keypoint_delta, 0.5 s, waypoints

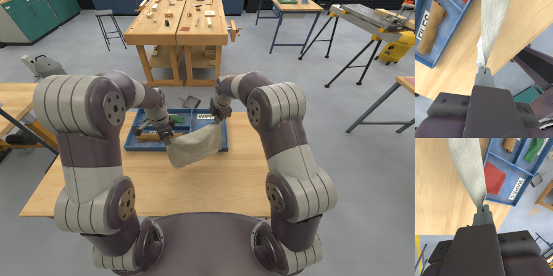R 49 547 537, -6 97 24, -49 -24 84, 3. L -169 548 407, 1 100 0, 50 0 -87, 2. Base. Head 0 52. Camera 1689, 0 79 61, 100 0 0

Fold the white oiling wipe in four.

R500501500503500495499498503 L500500499503500497498500505 B500500500
